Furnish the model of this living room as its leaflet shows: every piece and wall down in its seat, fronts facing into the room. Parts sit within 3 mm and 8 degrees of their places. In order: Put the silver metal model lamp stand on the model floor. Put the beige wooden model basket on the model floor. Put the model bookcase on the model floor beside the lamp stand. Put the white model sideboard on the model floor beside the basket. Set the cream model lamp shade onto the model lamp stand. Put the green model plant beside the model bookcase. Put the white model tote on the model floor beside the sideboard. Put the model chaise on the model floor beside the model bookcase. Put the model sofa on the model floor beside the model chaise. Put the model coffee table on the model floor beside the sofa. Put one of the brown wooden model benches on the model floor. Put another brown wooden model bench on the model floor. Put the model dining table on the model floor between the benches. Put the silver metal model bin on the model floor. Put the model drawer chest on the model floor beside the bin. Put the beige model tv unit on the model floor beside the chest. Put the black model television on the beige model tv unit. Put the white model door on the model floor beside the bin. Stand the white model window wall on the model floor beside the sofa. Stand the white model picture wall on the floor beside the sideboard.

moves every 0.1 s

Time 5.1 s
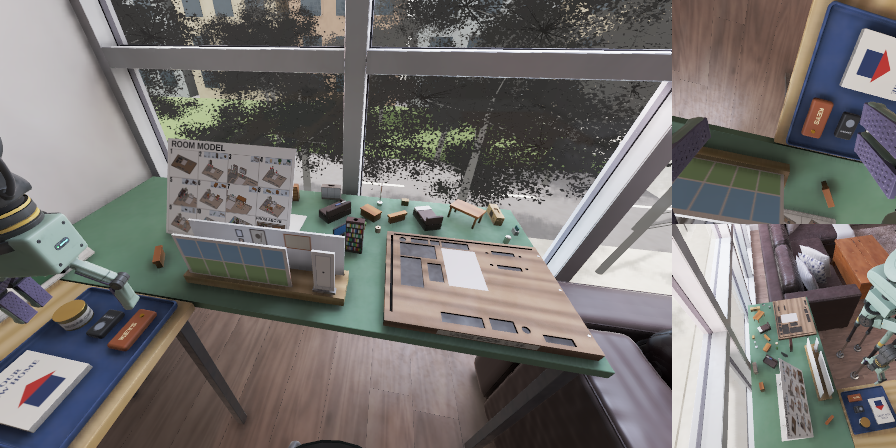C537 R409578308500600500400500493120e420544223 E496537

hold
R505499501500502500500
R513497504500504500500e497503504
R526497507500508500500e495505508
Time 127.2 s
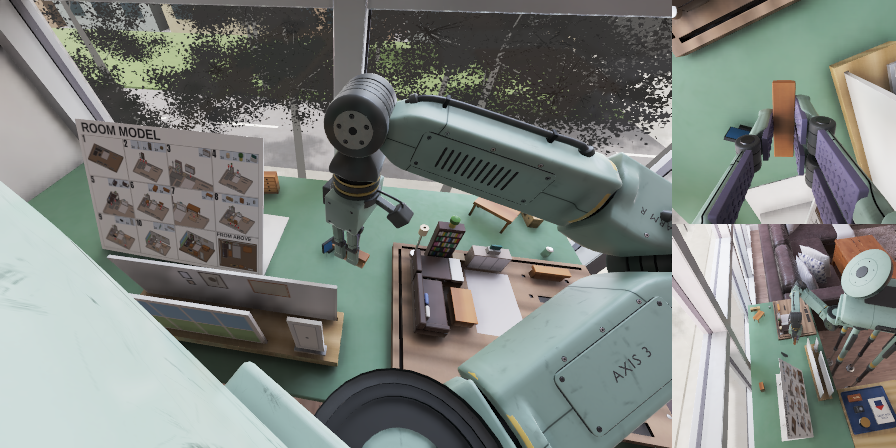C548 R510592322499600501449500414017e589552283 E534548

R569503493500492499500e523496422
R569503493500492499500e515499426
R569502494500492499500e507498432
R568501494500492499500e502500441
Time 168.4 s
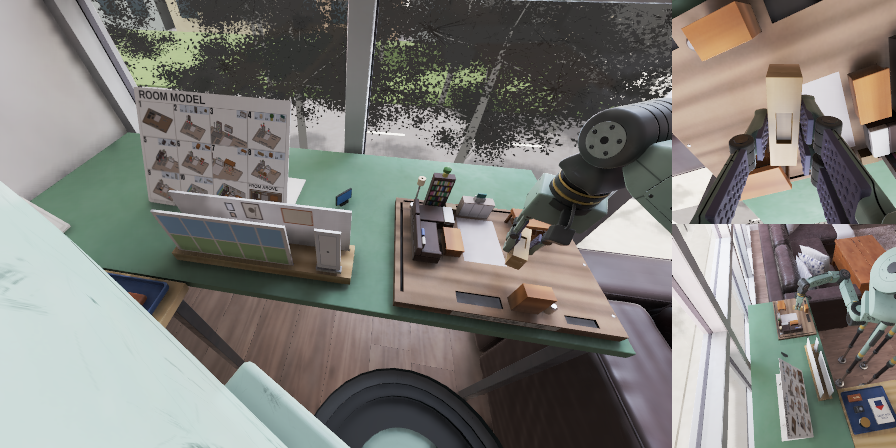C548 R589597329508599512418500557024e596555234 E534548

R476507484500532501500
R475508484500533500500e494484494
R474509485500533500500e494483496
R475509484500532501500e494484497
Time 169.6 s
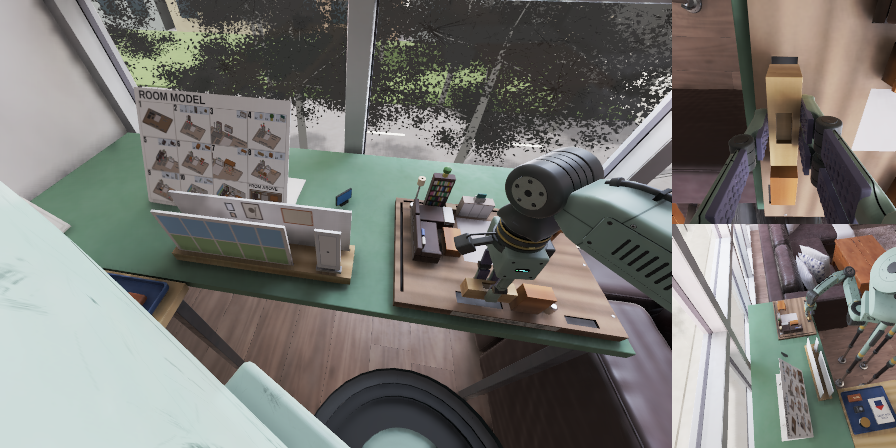C548 R572609311514599498516500599024e593548228 E534548

R500515499500502500500
R500509500
R500504500
R500501500
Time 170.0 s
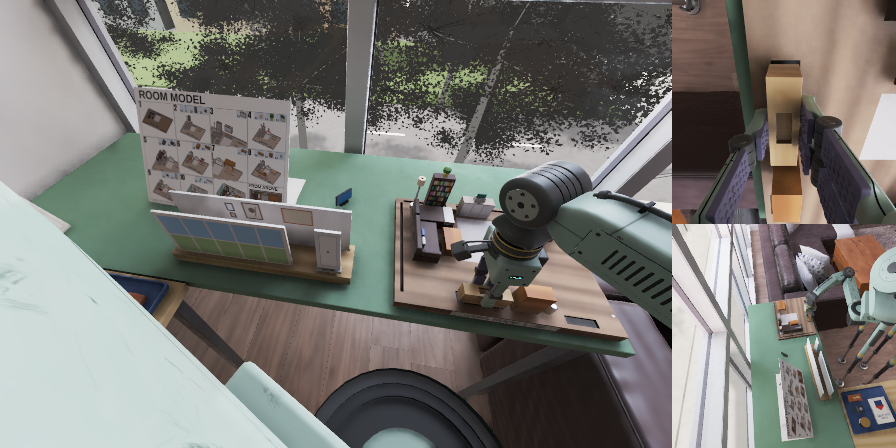C548 R572612311514599497517500599024e593549228 E534548

hold
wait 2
R500502501
R500503501
R500504501
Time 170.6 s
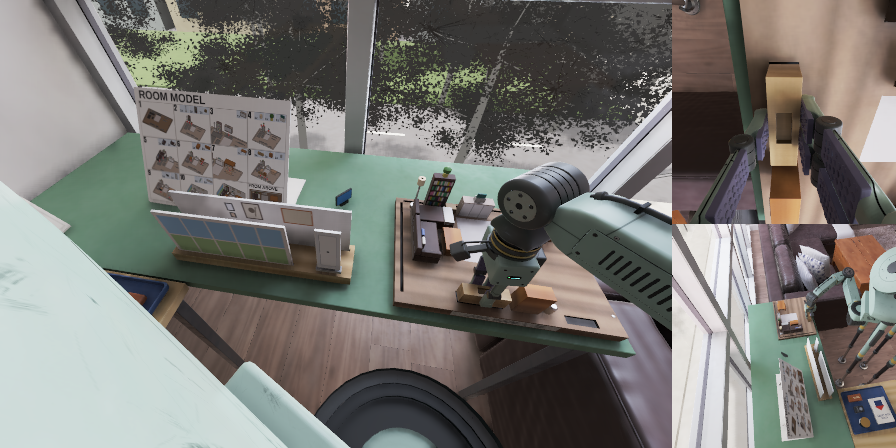C548 R572613312514599497517500599024e594550228 E534548

R500504500
R500505500
R500504500
hold
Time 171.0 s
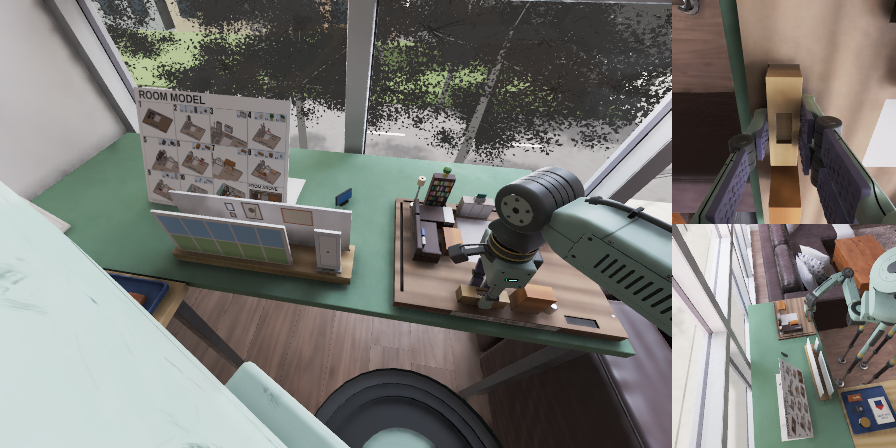C548 R572615312514599497517500599024e594551228 E534548

hold
R500500500500500500510
R500500500500500500506
hold
hold
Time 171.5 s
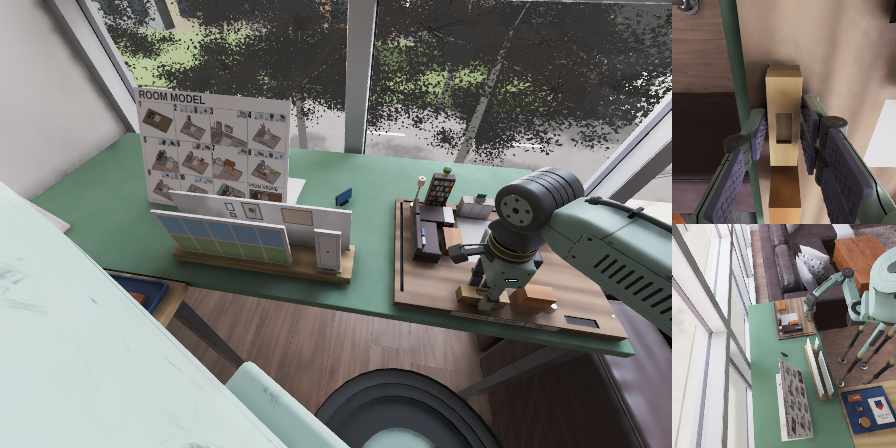C548 R572615312514599497517500599030e594551228 E534548

hold
hold
R500491500
R499481501
R493472507500498500500e497485507
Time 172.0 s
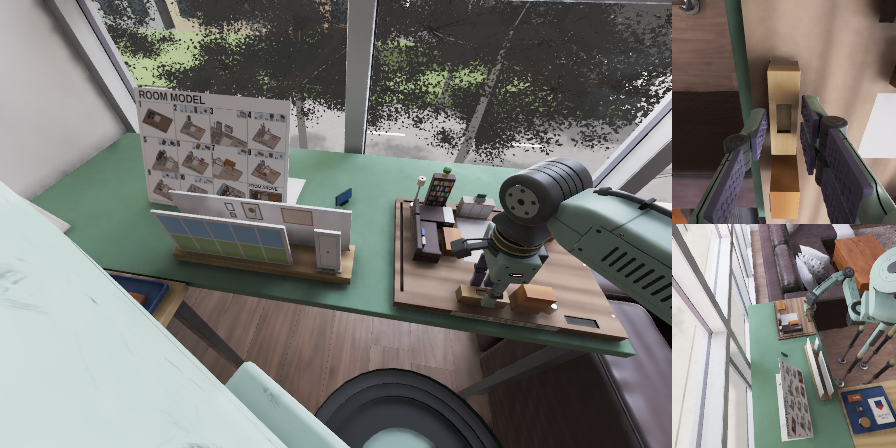C548 R572610312514599498517500599030e594549228 E534548

R484469516500494501492e498482518
R471473529500489502500e500484537
R460480541500485502500e502488553
R455488548500483503500e500492564
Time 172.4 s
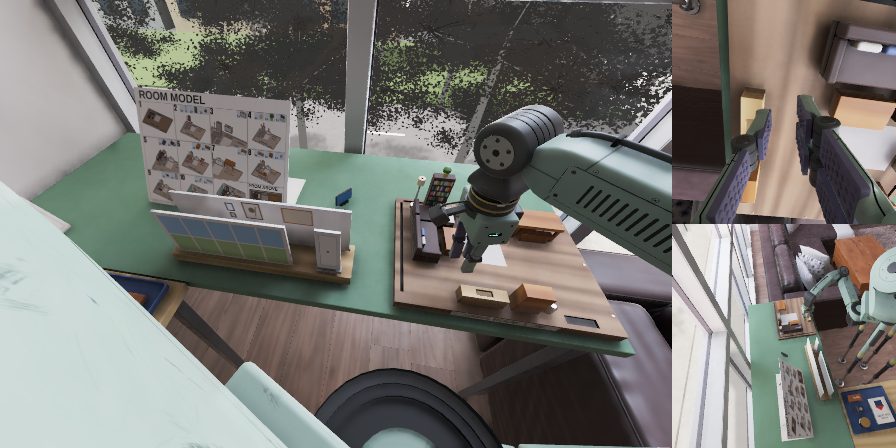C548 R559600325512599500500500600022e593543242 E534548

R454493551500483503500e496495567
R455498553500483503500e492499568
R454502554500482503500e488502568
R456504553500483503500e484505565
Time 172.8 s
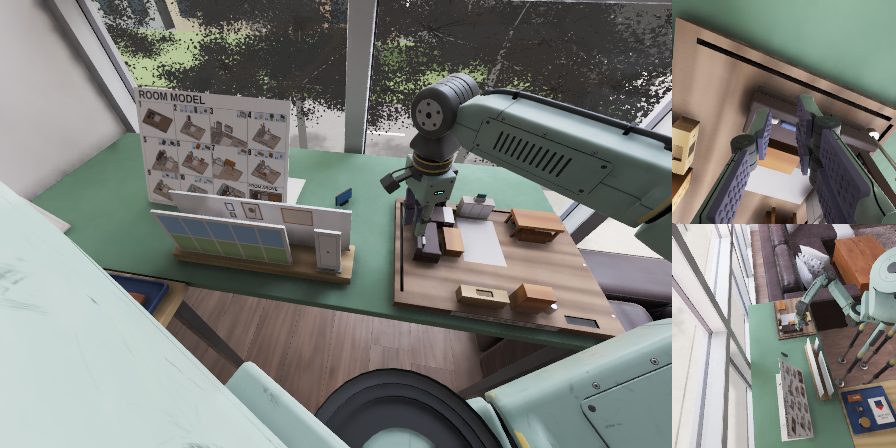C548 R540599347508600501475501597022e590542270 E534548

R456505553500483503500e480508562
R457505553500483503500e475509559
R456504553500483503500e470510558
R458502550500484502500e468510552
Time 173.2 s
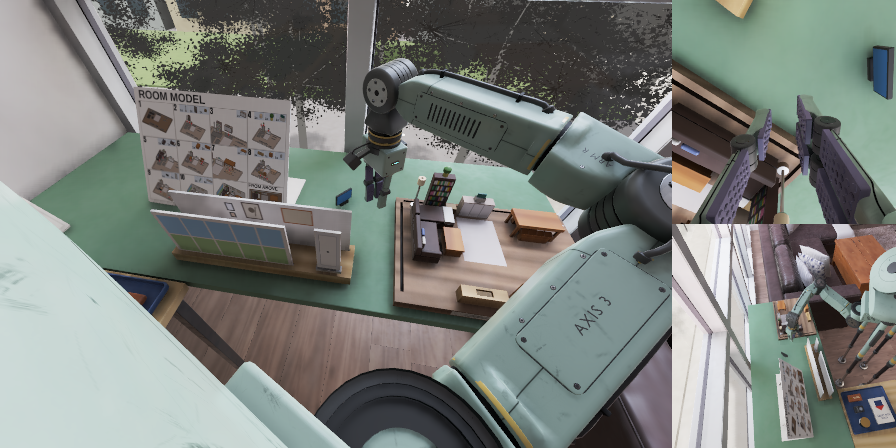C548 R522600369503600501453501588022e579545296 E534548

R460501548500484502500e465509548
R465503543500486502500e467510540
R470506537500489502500e470510533
R479512527500492501500e478511523
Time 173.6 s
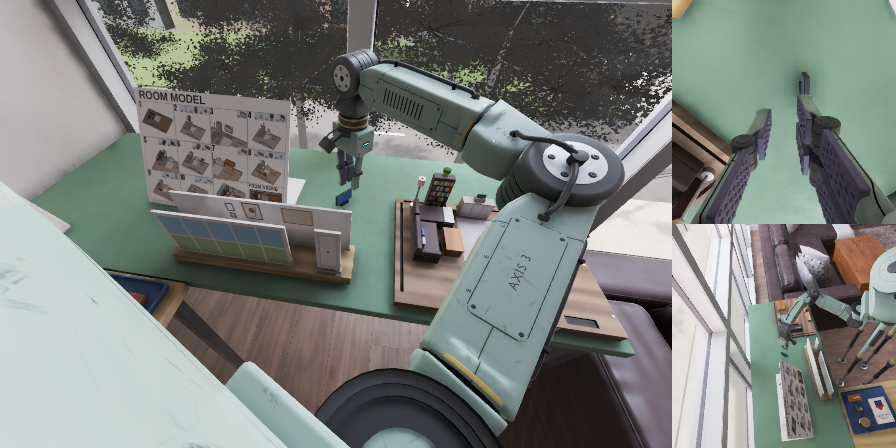C548 R508602385501600499437501578022e565549314 E534548

R486517519501494501500e486511515
R494518510
R499514504
R501508501
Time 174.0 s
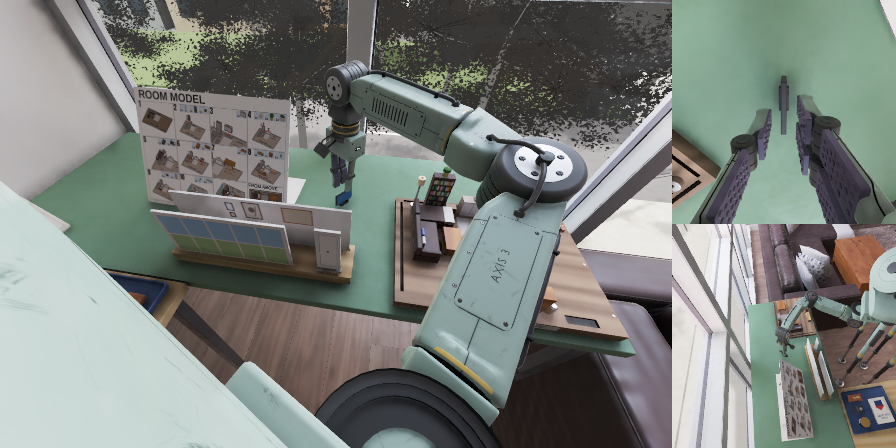C548 R505608389500600500434500575022e561552318 E534548

hold
hold
hold
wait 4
R500506500
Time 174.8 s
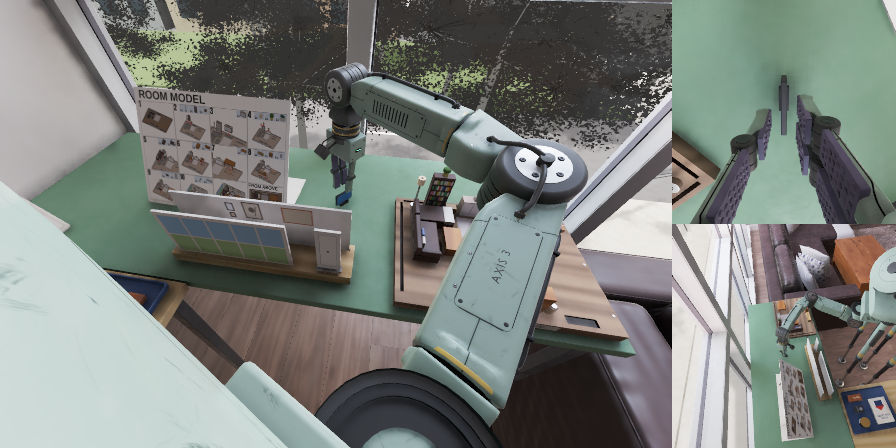C548 R505608389500600500434500575022e562553318 E534548

R500512500
R500518500
R500518500
R500515500
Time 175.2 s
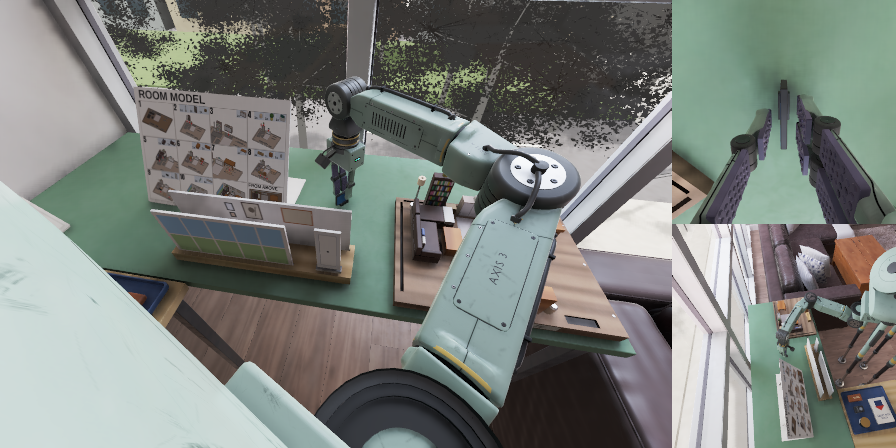C548 R505615389500600500434500575022e562556319 E534548

R500511500
hold
hold
hold
R500500500500500500478
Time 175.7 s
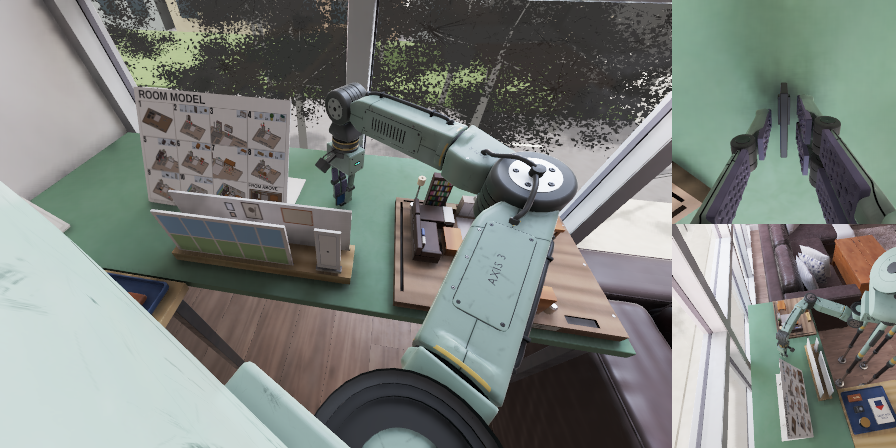C548 R505617389500600500434500575022e563558319 E534548

hold
hold
hold
hold
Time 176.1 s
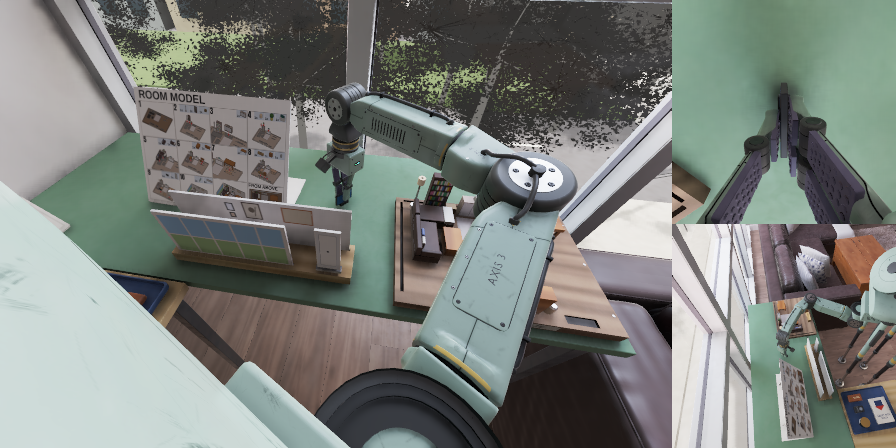C548 R505617389500600500434500575006e563558319 E534548

hold
hold
hold
hold
hold
